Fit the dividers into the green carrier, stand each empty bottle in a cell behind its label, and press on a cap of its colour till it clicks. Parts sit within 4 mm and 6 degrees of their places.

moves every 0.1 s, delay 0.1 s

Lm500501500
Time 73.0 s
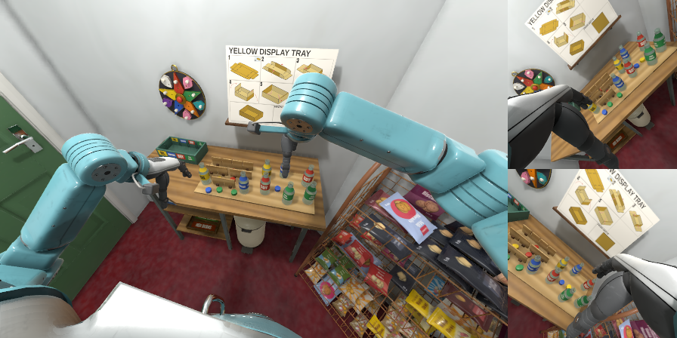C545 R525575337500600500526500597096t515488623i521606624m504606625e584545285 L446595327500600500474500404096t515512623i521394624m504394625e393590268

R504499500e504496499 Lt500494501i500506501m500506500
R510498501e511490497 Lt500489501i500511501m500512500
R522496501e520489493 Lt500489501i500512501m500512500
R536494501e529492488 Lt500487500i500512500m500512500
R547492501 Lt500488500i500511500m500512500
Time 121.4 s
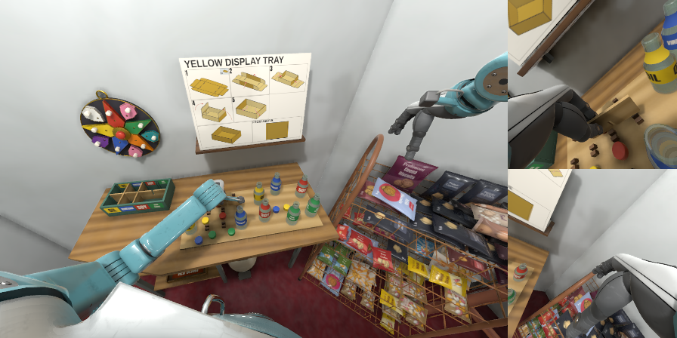C544 R596568345500600500526500597096t515488623i521606624m504606625e622546261 L466644354498600506524507403001t514464625i521450625m504446625e420611276

L466489504500481500500
L466492505500481500500e496497503
L466494505500481501500
L466495505500481501500
L466496505500481500500
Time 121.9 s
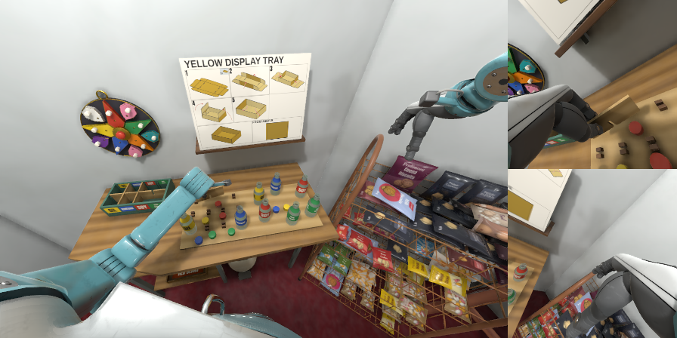C544 R596568345500600500526500597096t515488623i521606624m504606625e621546261 L446637356496600505557507418001t514464625i521450625m504446625e419610277

L466497505500481500500
L466498504500481501500t503488496i500503498
L466498504500481501500
L467499505500481500500
L467499505500481500500e497495509
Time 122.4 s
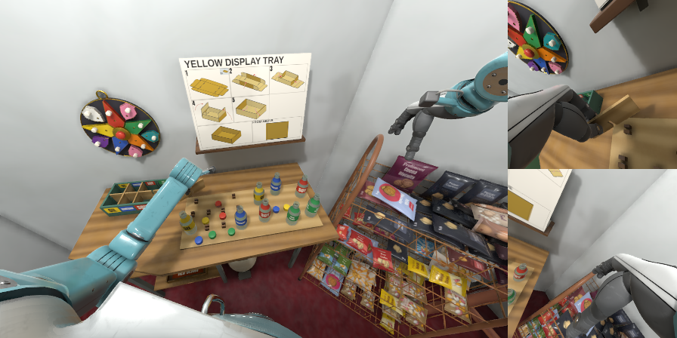C544 R596568345500600500526500597096t515488623i521606624m504606625e622546261 L430636358495600504580507440001t514464625i521450625m504446625e419609279

L466499504500482501500
L465499505500482501500
L466500505500481500500
L466500505500481500500i499503498m501503498
L466500504500481501500
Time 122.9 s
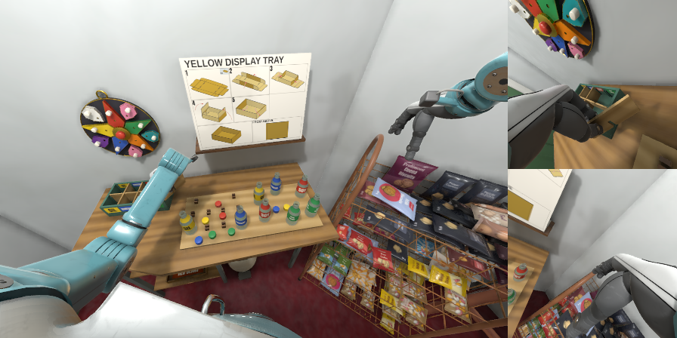C544 R596568345500600500526500597096t515488623i521606624m504606625e622546261 L412636360494600502595506470001t515464625i522450625m504446625e418607284

L466500504500481501500
L466500504500481500500
L467500505500482500500
L471502504500484501500
L481504503501490501500
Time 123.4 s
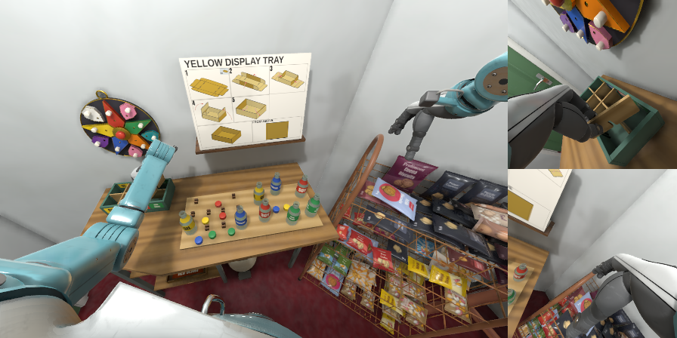C544 R596568345500600500526500597096t515488623i521606624m504606625e621546261 L393636363494600499600506507000t515464625i521450625m504447624e418600293

L490505502501495501500
L496504500500498500500
hold
hold
hold
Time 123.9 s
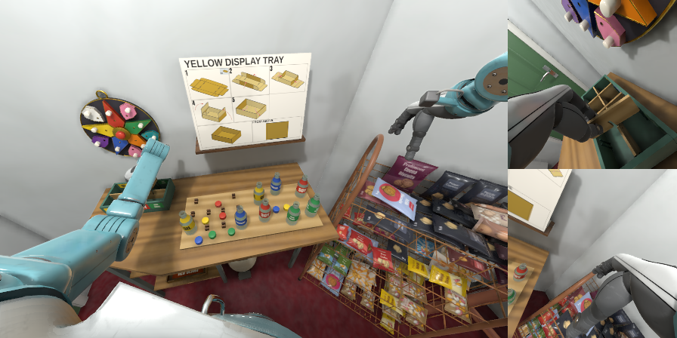C544 R596568345500600500526500597096t515488623i521606624m504606625e621546261 L389638363493600499599507514000t515464625i521450625m504447624e418599294

hold
L500501500501497498500
L498501500502493497500
L498502499503491496500
L498503499503492496500
L499505499501495497500t504487496i500502498
L499506500
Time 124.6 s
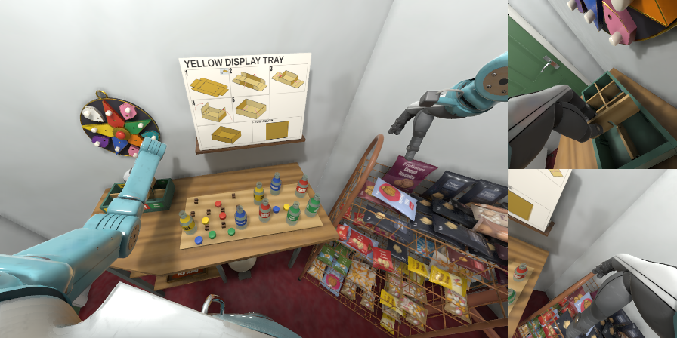C545 R596568345500600500526500597096t515488623i521606624m504606625e622546261 L388639363499600502597500526000t515464625i521450625m504447624e419599296

L500508500
L500509500
L500509500
L500507500
L500505500501500500500
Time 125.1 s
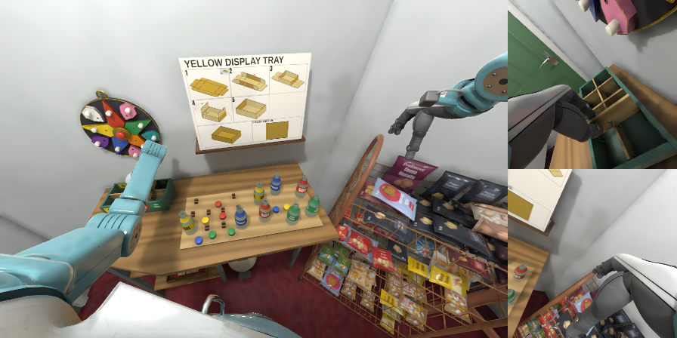C544 R596568345500600500526500597096t515488623i521606624m504606625e621546261 L388643363500600502596500526001t515464625i521450626m504447624e420599296

L500504500
hold
L500501500
hold
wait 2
L500504500499501499500
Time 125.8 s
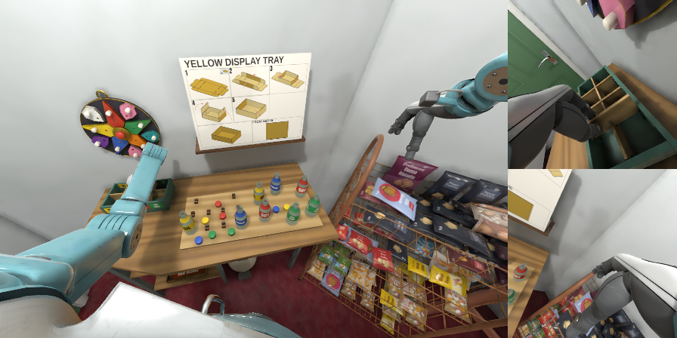C544 R596568345500600500526500597096t515488623i521606624m504606625e622546261 L388645363500600502596500526001t515464625i521450626m504447624e420599295

L499508500
L499512500
L500514500
L500515500
L500514500
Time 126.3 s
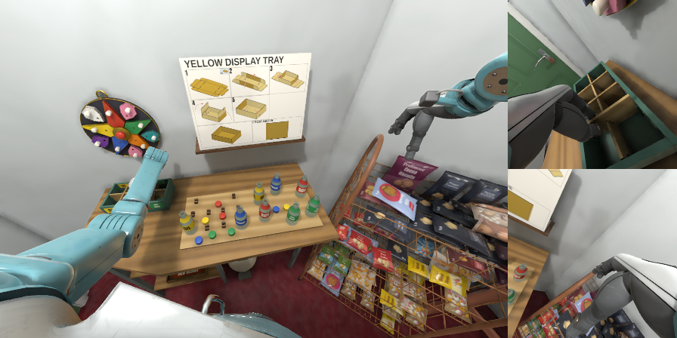C544 R596568345500600500526500597096t515488623i521606624m504606625e622546261 L388651363501600501597499525001t515464625i521450626m504447624e421599296

L500510500
L500507500
hold
hold
hold
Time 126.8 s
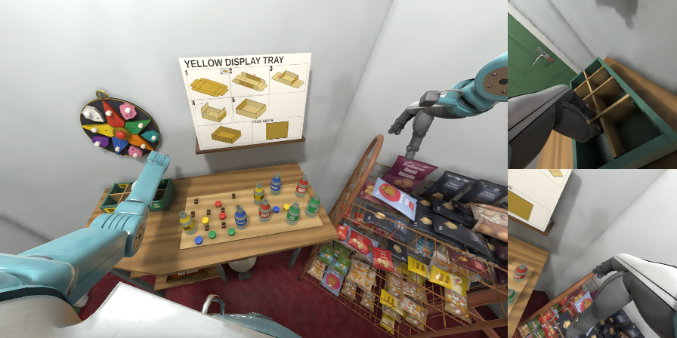C544 R596568345500600500526500597096t515488623i521606624m504606625e621546261 L388654363500600502597499525001t515464625i521450626m505447624e422599296

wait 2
L500501500t502493498i500501499m500501499
Lt499500500i500499500m500501500
Lt500501500m500499500
Lt500501500i500498501m500498500
Lt501501500i500496501m500497500
Lt501502500i500495501m500496500
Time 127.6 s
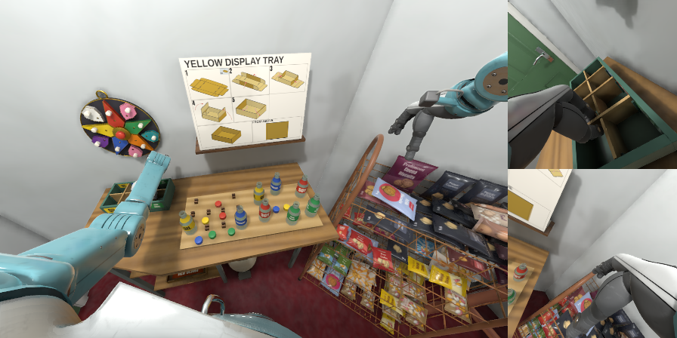C544 R596568345500600500526500597096t515488623i521606624m504606625e621546261 L388654363500600502597499525004t514466625i521450626m504445624e422599296

Lt501506499i500487500m500493500
L500501500i500483500m500495501
Lt500502500i500488499m500496501
Lt500498500i500496499
L500499500i500502499
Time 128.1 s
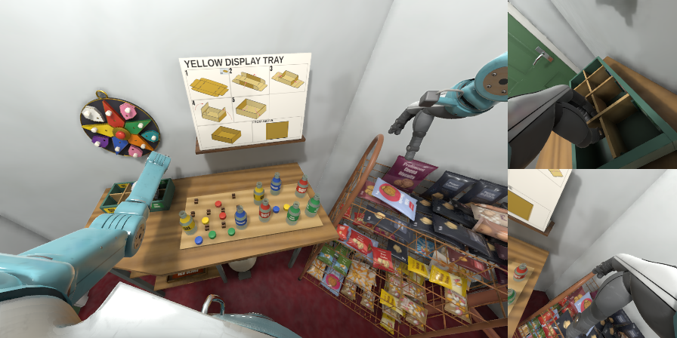C544 R596568345500600500526500597096t515488623i521606624m504606625e622546261 L388655363500600501597499525019t515471624i521435626m504438625e422600296

L500494500i500503500
L500486500
L500474500e492498499
L500462500
L500453500
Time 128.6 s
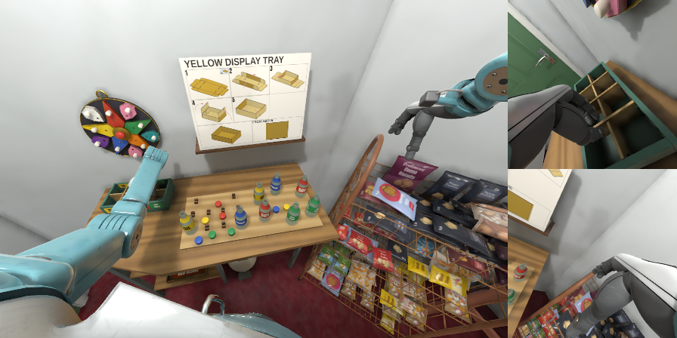C544 R596568345500600500526500597096t515488623i521606624m504606625e621546261 L388647363500600502597499525016t515469624i521438626m504438625e420599295

L500449500
L500449500
L500451501e516493514
L500454501e535495519
L501457500e538492521
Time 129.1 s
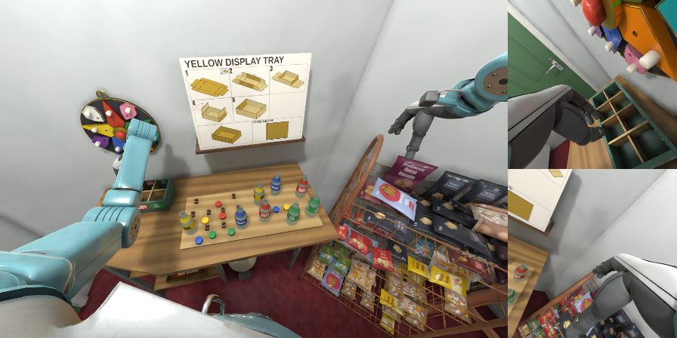C544 R596568345500600500526500597096t515488623i521606624m504606625e622546261 L388621363501600502597499525016t515469624i521438626m504438625e419596299

L501466499e527491517
L500477499e516492511
L500489500e508495506
L500496500
hold
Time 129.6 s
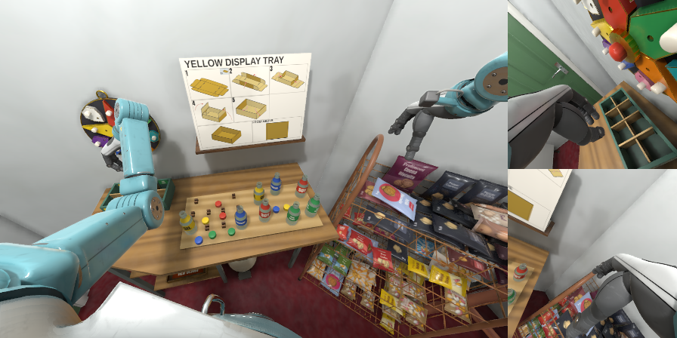C544 R596568345500600500526500597096t515488623i521606624m504606625e622546261 L388608363501600502597499525016t515469624i521438626m504438625e431592306

hold
hold
B498493500
B495480499
B492467498
B490461498
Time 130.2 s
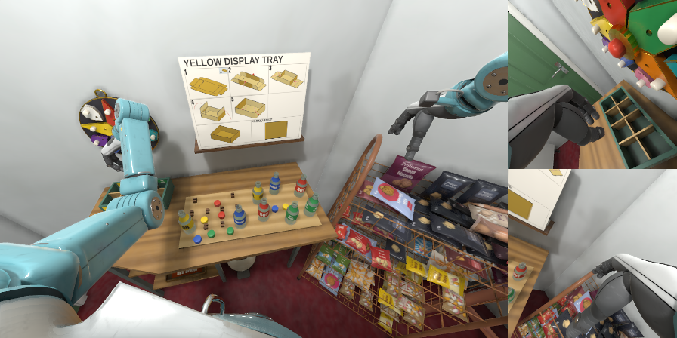C545 R597568344501600500526500597096t515488623i521606624m504606625e624546259 L390608362501600501597499525016t515469624i521438626m504438625e434592305

B491466498
B494479499
hold
hold
hold
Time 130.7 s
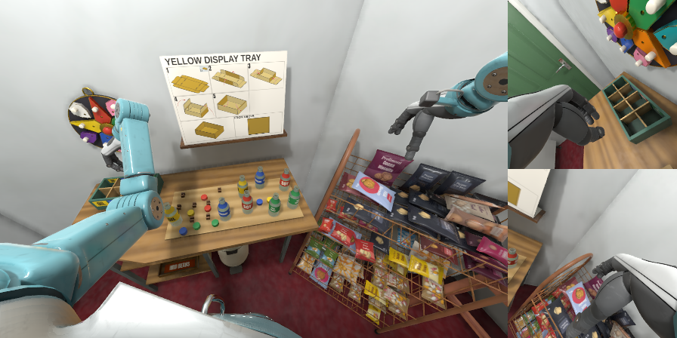C544 R593566345500600500526500597096t515488623i521606624m504606625e618544261 L386606363500600502597499525016t515469624i521438626m504438625e428590307

hold
hold
hold
hold
L500501500
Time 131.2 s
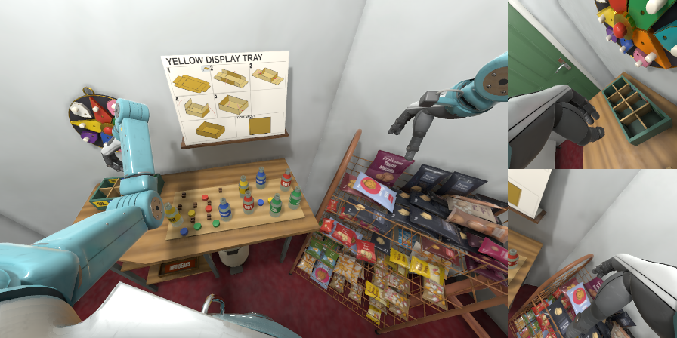C544 R597563341500600500526500596096t515488623i521606624m504606625e621541257 L389603361500600502597499525016t515469624i521438626m504438625e432587304

R501506500e498514504 L500505500e505505502
R500515500e496531507 L500514500e510514503
R500524501e495542509 L501522501e512521504
R500526502e494543509 L501526501e512524504
R500525500e494542508 L500525500e511524504
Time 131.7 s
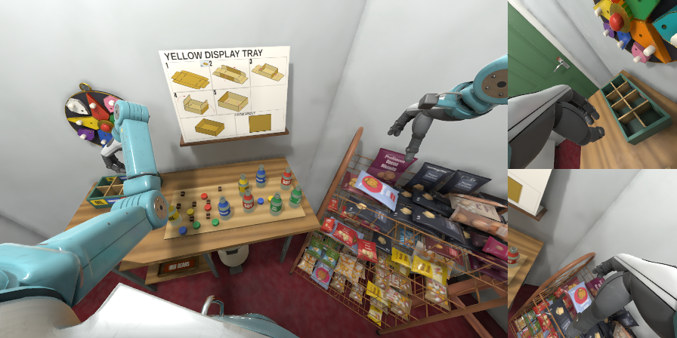C543 R591562342500600500527500596096t515488623i521606624m504606625e614545259 L384601364501600502597499524016t515469624i521438626m504438625e429586307

R499520499e494538509 L500521499e510522505
R500512499e494530510 L500512500e509517506
Re494518507 L500504500e508507505
hold
hold
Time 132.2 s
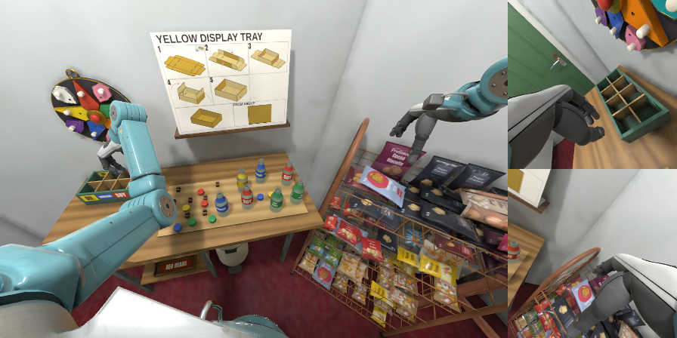C544 R595562339500600500526500597096t515488623i521606624m504606625e616554261 L387602358500600502597499525016t515469624i521438626m504438625e439587304

hold
hold
L503501499500505500500t500502500i500498500m500498500
L506501496500510500500t500507500i500492500m500492500
L509501493500515500500t500510500i500490500m500490500
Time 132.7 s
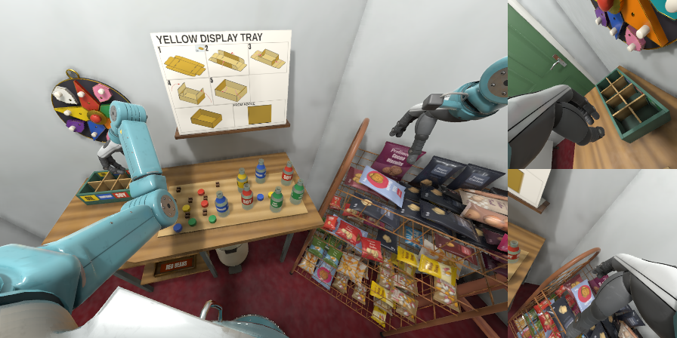C544 R597562339500600500526500597096t515488623i521606624m504606625e617554261 L389602358500600502597499523016t515469624i521438626m504438625e441587304

L510501492500518501500t500508500
L511502492500519501500
L511502492500519500500
L510502492500519500500
L510502492500519500500
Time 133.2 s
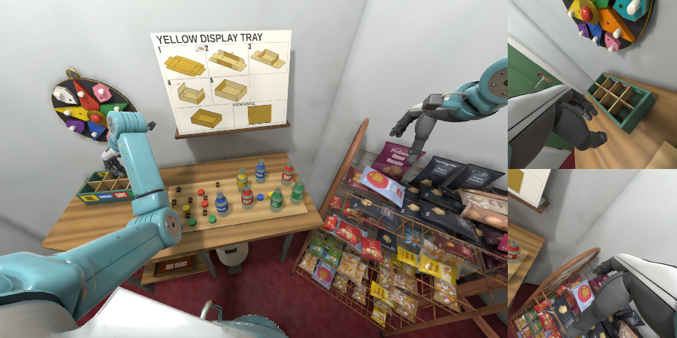C544 R597562339500600500526500597096t515488623i521606624m504606625e617554261 L395602354500600502599500488035t515478624i521428626m504428625e443597294

L511502492500519500500
L511501493500519500500
L511501493500519500500
L510501492500518500500
L510502492500518500500
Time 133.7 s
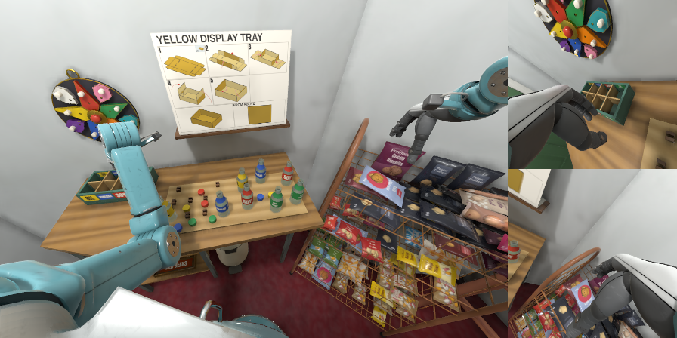C544 R597562339500600500526500597096t515488623i521606624m504606625e617554261 L401603350500600502589501455035t515478624i521428626m504428625e443603286

L511502492500519500500
L511502492500519500500
L511501492500519500500
L510501492500519500500e493507486
L510501492500519500500e491507486
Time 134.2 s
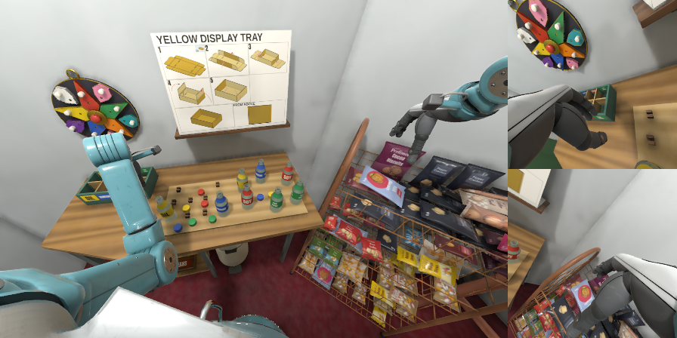C544 R597562339500600500526500597096t515488623i521606624m504606625e617554261 L406604346500600502571501430035t515478624i521428626m504428625e443606280

L510501492500519500500e486506485
L511501493500519500500e481506484
L511502493500519500500e477505482
L510502492500519500500e476503482
L510501492500519500500e476502483
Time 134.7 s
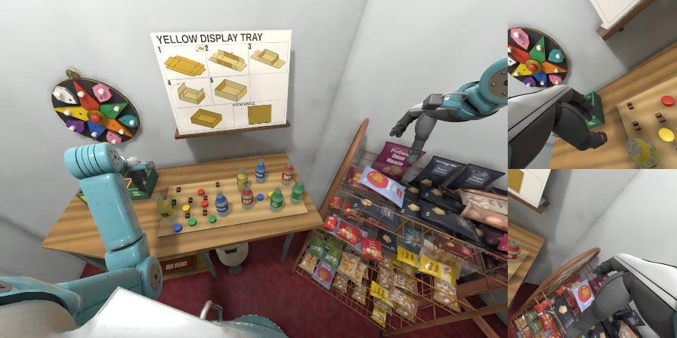C544 R595563339500600500526500597096t515488623i521606624m504606625e616554261 L410605342500600502543502410035t515478624i521428626m504428625e433609272

L510501492500519500500e477500484
L511501492500519500500e483500487
L511501492500519500500
L511502493500519500500
L511502493500519500500
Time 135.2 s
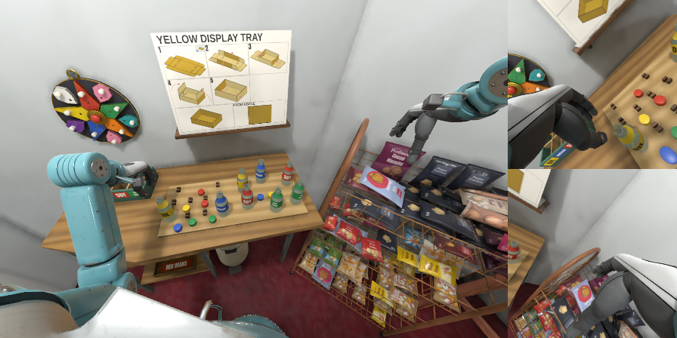C544 R597562339500600500526500597096t515488623i521606624m504606625e618554261 L418605337500600502506502400035t515478624i521428626m504428625e424609264

L510503492500519500500
L510503492500518500500e488499490
L507505494500513500500e486498488
L504506497500508500500e488498490
L502504499e494499494
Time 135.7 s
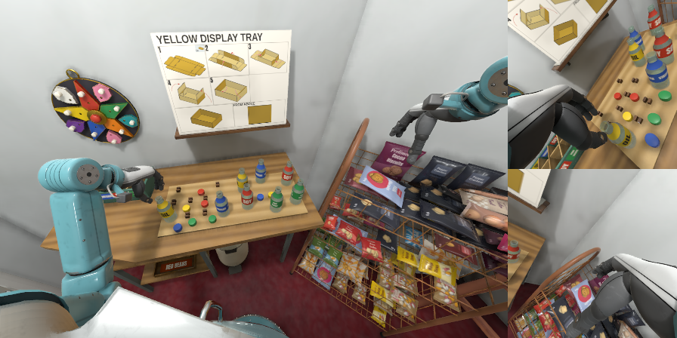C544 R595563339500600500526500597096t515488623i521606624m504606625e616554261 L420607333500600503478503403035t515478624i521428626m504428625e417609258

L501502500500501499500
hold
hold
hold
L500504500
L500509500
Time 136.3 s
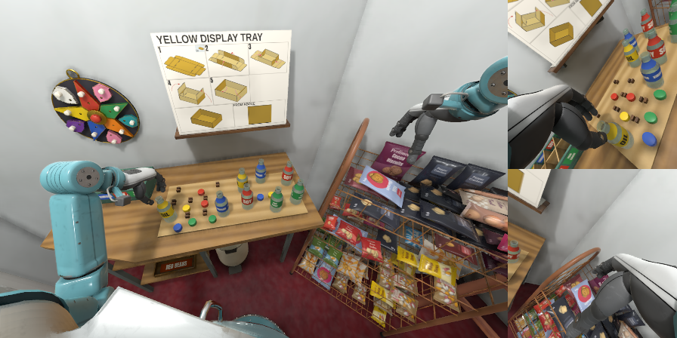C544 R597562339500600500526500597096t515488623i521606624m504606625e617554261 L423608334501600503475503403035t515478624i521428626m504428625e418609258

L500513500
L500515500t500496500i500503500m500502500
L500513500t500494500i500506500m500505500
L500508500
L500504500t500495500i500506500m500505500
